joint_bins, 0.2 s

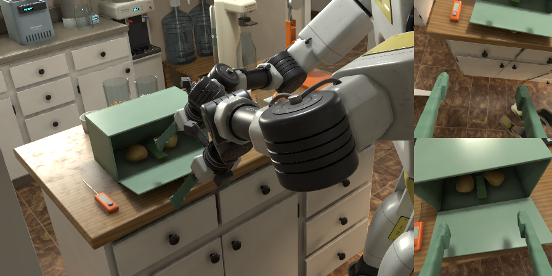R joints 56 -3 -53 77 -25 -115 116, 603 -80 154, 46 -52 -72, -75 -66 0, 124. L joints 95 52 -105 119 -39 -19 -83, 503 188 149, 38 -43 -82, -75 -66 0, 124. Torso joints 583. Camera 301 1103 783, 17 -87 -47, -99 -14 -9

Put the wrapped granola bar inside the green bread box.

132 131 114 131 159 128 108 255 128 128 128 128 128 128 128 254 128
